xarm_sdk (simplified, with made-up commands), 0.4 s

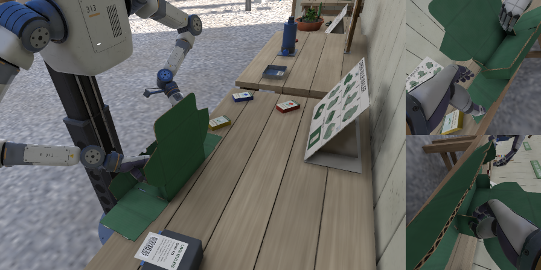R 349 -188 51, 74 -12 -66, 18 98 2, 0, tips 20 48 120, 23 59 126, 5 56 125, -12 54 122, -28 55 109. L 295 132 73, 30 -11 -95, -79 53 -31, 85, tips 15 3 124, 21 -97 125, 4 -97 125, -12 -97 122, -28 -97 106. Base. Camera 793 -682 688, -38 72 -58, 91 41 -7
right.set_servo_cartesian([348.5, -188.0, 51.5, 177.9, 48.9, 167.9])
right.set_gripper_position(0)
right.move_thumb(19.7, 48.3, 119.9)
right.move_index(23.3, 59.4, 125.6)
right.move_middle(4.8, 56.5, 124.6)
right.move_ring(-12.4, 53.6, 122.2)
right.move_little(-27.7, 55.2, 109.0)
left.set_servo_cartesian([294.5, 131.8, 73.2, -161.7, 4.0, -122.7])
left.set_gripper_position(752)
left.move_thumb(15.2, 2.9, 124.3)
left.move_index(21.4, -97.3, 125.1)
left.move_middle(3.7, -96.8, 124.9)
left.move_ring(-12.5, -96.8, 121.8)
left.move_little(-27.7, -97.4, 105.9)
base.move(0.0, 0.0, 0.0)

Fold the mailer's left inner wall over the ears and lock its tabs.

right.set_servo_cartesian([347.8, -191.3, 42.3, 179.0, 48.4, 168.3])
right.move_thumb(20.7, 73.2, 104.9)
right.move_index(19.6, 36.8, 115.4)
right.move_middle(4.9, 47.9, 120.5)
right.move_ring(-11.7, 48.8, 120.2)
left.set_servo_cartesian([268.8, 166.8, 22.7, -147.3, 13.0, -115.0])
left.set_gripper_position(757)
left.move_thumb(15.4, 2.9, 124.3)
left.move_index(21.4, -97.2, 125.1)
left.move_middle(3.7, -97.0, 124.9)
left.move_ring(-12.5, -97.0, 121.8)
left.move_little(-27.6, -97.6, 106.2)
base.move(-0.1, -0.2, 0.0)
